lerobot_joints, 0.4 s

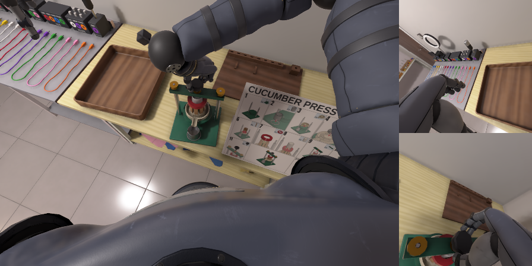R joints 101 17 -109 113 73 -102 146, 466 -80 230, 0 0 -100, 62 -78 0, 41, tips 16 18 125, 24 74 125, 6 74 125, -10 43 56, -22 42 51. L joints 97 54 -69 108 67 -98 62, 551 269 431, 1 0 -100, -97 -26 -1, 96, tips 15 12 123, 21 -106 124, 4 -106 125, -13 -107 122, -28 -104 102. Torso joints 766. Base. Head -12 66. Camera 108 -12 654, 40 -8 -91, -21 -98 0
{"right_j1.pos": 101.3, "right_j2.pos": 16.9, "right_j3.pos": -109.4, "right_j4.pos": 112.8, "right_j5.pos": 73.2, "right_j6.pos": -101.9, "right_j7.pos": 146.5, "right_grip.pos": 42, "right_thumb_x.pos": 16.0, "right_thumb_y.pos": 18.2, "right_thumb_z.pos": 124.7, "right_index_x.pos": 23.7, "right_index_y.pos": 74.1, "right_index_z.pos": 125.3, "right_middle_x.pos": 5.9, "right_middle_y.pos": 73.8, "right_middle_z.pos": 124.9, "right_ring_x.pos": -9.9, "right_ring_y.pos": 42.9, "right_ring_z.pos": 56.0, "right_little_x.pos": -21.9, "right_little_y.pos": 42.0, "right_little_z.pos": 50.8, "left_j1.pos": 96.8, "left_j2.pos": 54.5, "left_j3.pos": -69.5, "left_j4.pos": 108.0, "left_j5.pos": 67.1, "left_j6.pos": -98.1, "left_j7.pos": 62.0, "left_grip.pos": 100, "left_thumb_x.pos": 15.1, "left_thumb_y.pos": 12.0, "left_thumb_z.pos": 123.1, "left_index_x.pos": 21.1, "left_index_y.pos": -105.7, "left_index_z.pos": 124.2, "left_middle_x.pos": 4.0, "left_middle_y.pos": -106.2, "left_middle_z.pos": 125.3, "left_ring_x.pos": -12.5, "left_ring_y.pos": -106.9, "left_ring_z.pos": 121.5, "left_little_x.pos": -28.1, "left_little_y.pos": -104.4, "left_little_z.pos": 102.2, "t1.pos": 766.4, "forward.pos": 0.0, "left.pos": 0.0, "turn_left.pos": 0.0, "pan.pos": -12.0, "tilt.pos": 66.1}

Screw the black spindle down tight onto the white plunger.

{"right_j1.pos": 104.6, "right_j2.pos": 24.6, "right_j3.pos": -113.4, "right_j4.pos": 122.8, "right_j5.pos": 59.9, "right_j6.pos": -87.8, "right_j7.pos": 123.8, "right_grip.pos": 54, "right_thumb_x.pos": 15.5, "right_thumb_y.pos": 12.8, "right_thumb_z.pos": 124.7, "right_index_x.pos": 23.7, "right_index_y.pos": 79.1, "right_index_z.pos": 125.3, "right_middle_x.pos": 5.9, "right_middle_y.pos": 80.0, "right_middle_z.pos": 124.9, "right_ring_x.pos": -9.9, "right_ring_y.pos": 42.4, "right_ring_z.pos": 57.5, "right_little_x.pos": -21.2, "right_little_y.pos": 41.1, "right_little_z.pos": 51.4, "left_j1.pos": 96.9, "left_j2.pos": 54.4, "left_j3.pos": -69.5, "left_j4.pos": 108.2, "left_j5.pos": 67.1, "left_j6.pos": -98.2, "left_j7.pos": 62.2, "left_grip.pos": 100, "left_thumb_x.pos": 15.1, "left_thumb_y.pos": 12.0, "left_thumb_z.pos": 123.1, "left_index_x.pos": 21.1, "left_index_y.pos": -105.7, "left_index_z.pos": 124.2, "left_middle_x.pos": 4.0, "left_middle_y.pos": -106.2, "left_middle_z.pos": 125.3, "left_ring_x.pos": -12.5, "left_ring_y.pos": -106.9, "left_ring_z.pos": 121.5, "left_little_x.pos": -28.1, "left_little_y.pos": -104.4, "left_little_z.pos": 102.2, "t1.pos": 766.8, "forward.pos": 0.0, "left.pos": 0.0, "turn_left.pos": 0.0, "pan.pos": -12.1, "tilt.pos": 66.0}
